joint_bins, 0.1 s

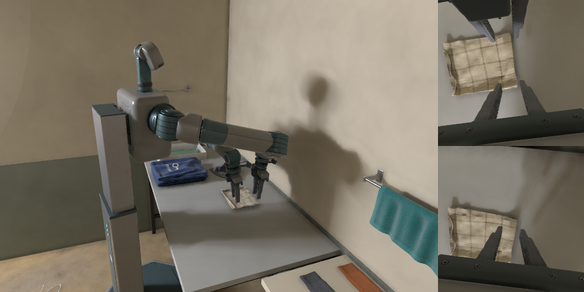R joints 80 32 -112 92 -97 61 -105, 594 -177 73, -4 6 -100, -23 -97 -5, 42. L joints 59 -3 -93 91 50 -92 82, 473 -148 72, 15 3 -99, -22 -97 -6, 44. Torso joints 835. Base. Camera -331 -1260 900, 49 79 -36, 85 -52 2

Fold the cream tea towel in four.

127 127 128 127 128 127 127 90 127 128 127 127 127 129 128 88 128 128 128 128
